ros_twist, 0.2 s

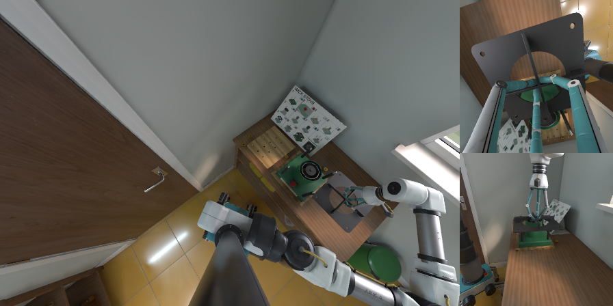R 346 -503 260, -1 3 -100, -27 96 3, 4, tips 0 -2 198, 10 6 199, -10 6 199. Base. Camera 31 8 1136, 34 15 -93, 39 -92 -1

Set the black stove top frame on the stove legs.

twist: {linear: {x: 0.137, y: 0.191, z: -0.001}, angular: {x: 0.01, y: 0.02, z: 0.01}}
gripper: {position: 0.044}
thumb: {thumb_x: 0.000, thumb_y: 0.000, thumb_z: 0.000}
index: {index_x: 0.000, index_y: 0.000, index_z: 0.000}
middle: {middle_x: 0.000, middle_y: 0.000, middle_z: 0.000}
cmd_vel: {linear: {x: 0.000, y: 0.000}, angular: {z: 0.00}}
